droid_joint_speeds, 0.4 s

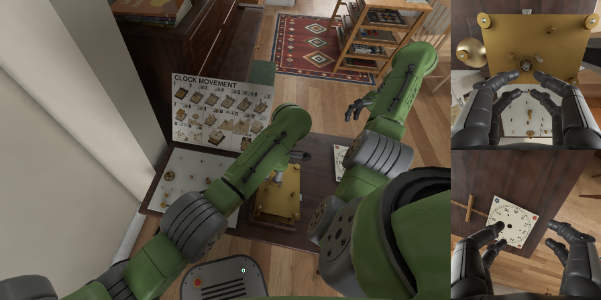R joints 46 29 64 17 55 -141 9, 461 -594 204, 0 0 -100, 100 0 0, 69, tips 18 -43 146, 18 43 147, -18 43 147, -18 -43 147. L joints -55 16 73 15 47 -130 77, 377 -235 150, 0 0 -100, -90 44 0, 22, tips 18 19 147, 18 -19 147, -18 -15 146, -18 16 146. Torso joints 687. Base. Camera 103 -20 742, 55 -12 -82, -21 -98 0

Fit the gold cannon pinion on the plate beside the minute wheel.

[0.00, 0.00, 0.00, 0.00, 0.00, 0.00, 0.00, 0.45, 0.000, 0.000, 0.000, 0.000, 0.000, 0.000, 0.000, 0.000, 0.000, 0.000, 0.000, 0.000, 0.29, -0.48, 0.21, 0.34, 0.07, -0.12, -0.94, 0.81, 0.000, 0.000, 0.000, 0.000, 0.000, 0.000, 0.000, 0.000, 0.000, 0.000, 0.000, 0.000, 0.000, 0.000, 0.000, 0.000]
